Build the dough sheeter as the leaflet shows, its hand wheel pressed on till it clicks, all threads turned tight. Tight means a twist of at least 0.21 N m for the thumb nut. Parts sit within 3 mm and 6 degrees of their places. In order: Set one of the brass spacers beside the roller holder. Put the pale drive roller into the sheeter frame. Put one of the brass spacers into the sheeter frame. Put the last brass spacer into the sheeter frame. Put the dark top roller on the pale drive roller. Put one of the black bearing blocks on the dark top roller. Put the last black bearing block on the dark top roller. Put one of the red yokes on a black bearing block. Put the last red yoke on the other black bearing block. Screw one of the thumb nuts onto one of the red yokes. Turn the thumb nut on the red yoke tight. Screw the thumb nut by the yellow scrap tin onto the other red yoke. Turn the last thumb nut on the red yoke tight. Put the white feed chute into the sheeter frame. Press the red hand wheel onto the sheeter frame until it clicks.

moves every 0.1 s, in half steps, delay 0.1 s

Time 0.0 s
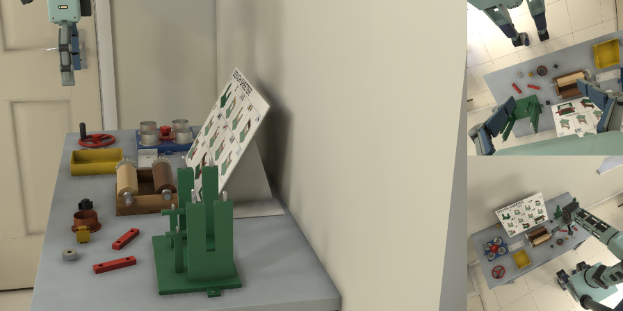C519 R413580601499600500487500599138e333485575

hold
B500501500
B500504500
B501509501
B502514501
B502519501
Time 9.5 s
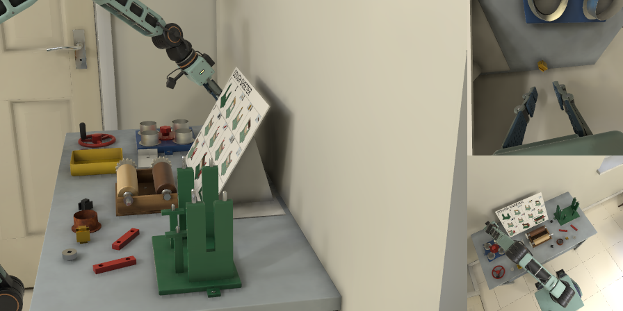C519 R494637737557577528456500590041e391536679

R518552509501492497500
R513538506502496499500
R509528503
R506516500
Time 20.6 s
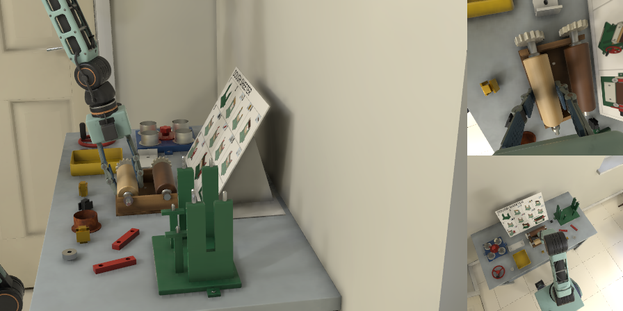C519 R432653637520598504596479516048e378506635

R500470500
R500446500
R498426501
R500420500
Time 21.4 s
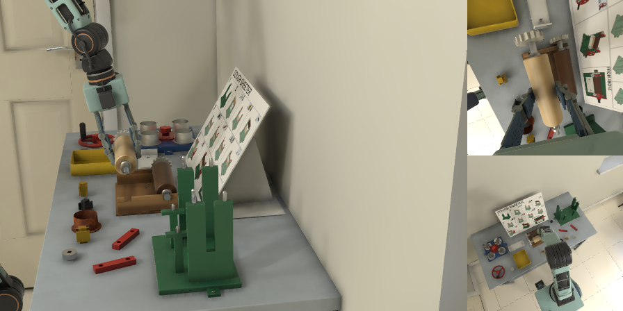C519 R431633637520598504596479516048e362495638

hold
R502496499
hold
hold
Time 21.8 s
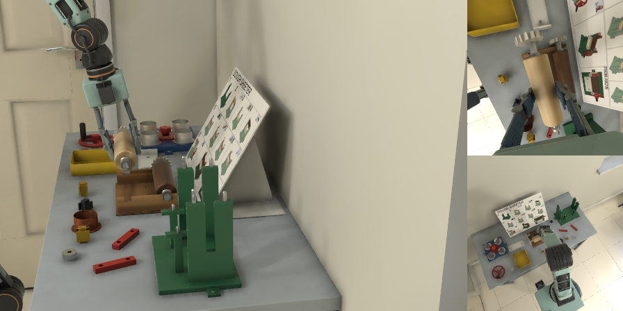C519 R432631637520598504596479516048e362495638

R498496501
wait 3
B500498500
B500493500
B500488500
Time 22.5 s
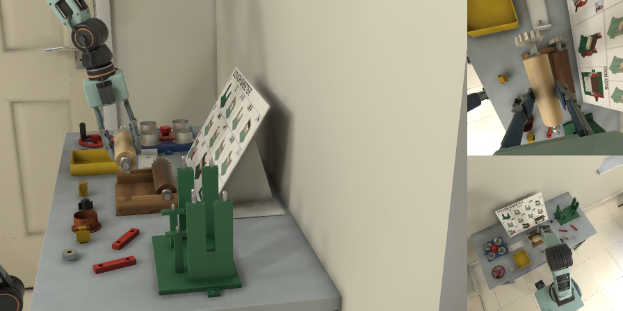C519 R432631636520598504596479516048e362495637

B501484500
B501480501
B501476501
B501472501
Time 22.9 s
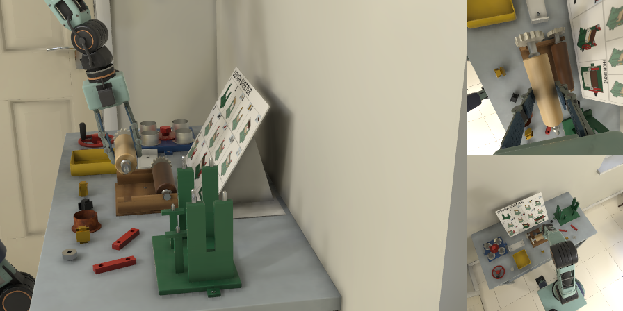C519 R433631629520598504596479517048e364495629

B501469501
B501467501
B500465500
B501463501
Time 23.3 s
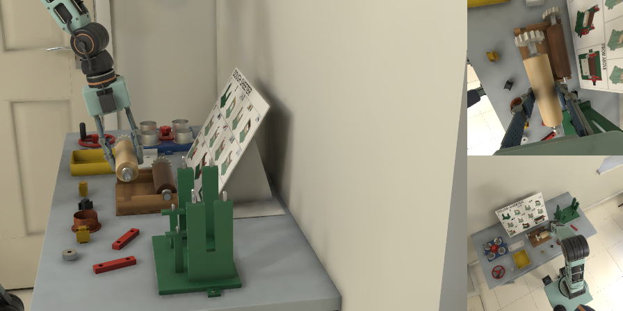C519 R436631616520598504596479517048e366495615

B501463501
R500496500 B501463501
B501464501
B501465501
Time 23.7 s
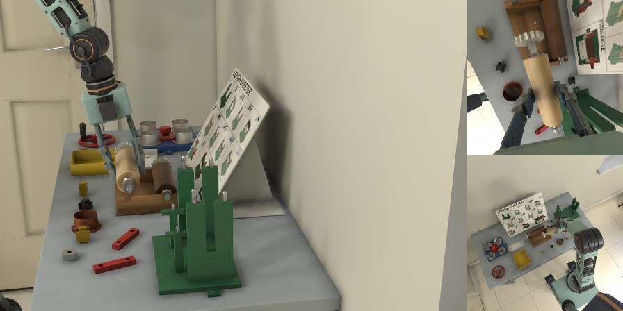C519 R439631600520598504596479517048e369495599

B501466501
B501469501
B501472500
B501475500
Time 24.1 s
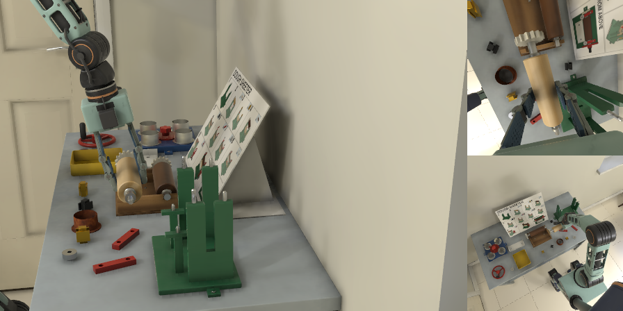C519 R442631586520598504596479517048e372495586

B500478501
B500483501
B500488500
B500492500
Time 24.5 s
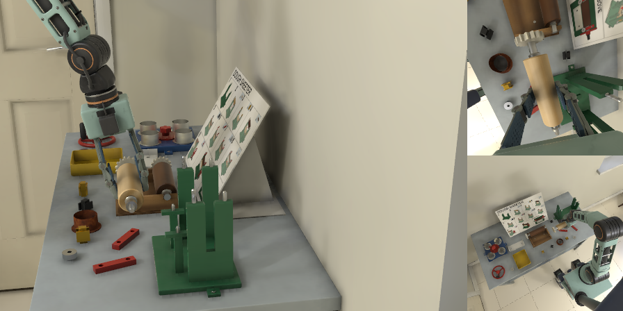C519 R443631577520598504596479517048e374495578

hold
hold
hold
hold
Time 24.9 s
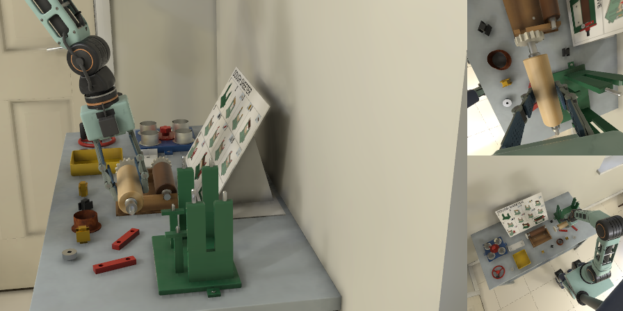C519 R443631576520598504596479517048e374495577

hold
R505482496
R514464491
R527440485
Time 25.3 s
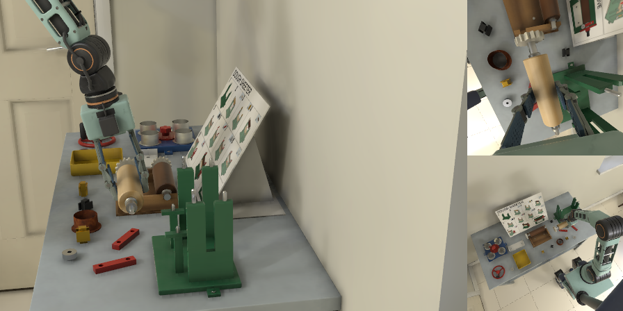C519 R444629576520598504596479518048e372494577

R536422480
R541406476
R544398473
R550398471
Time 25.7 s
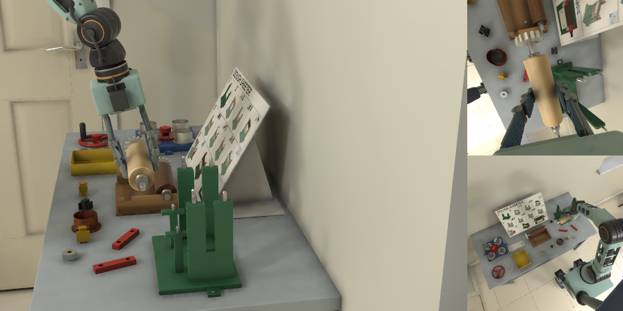C519 R452612571520598504596480518048e367491576

R557404469499502498500
R569438461
R584474454
R589516450500502500500
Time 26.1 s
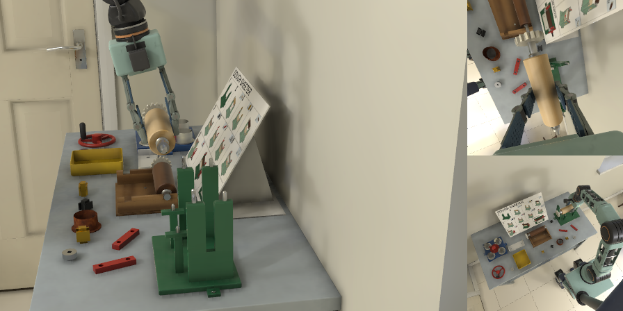C519 R466596564520598504596480517048e374495574

R581538457
R557546469
R534542483
R517534493
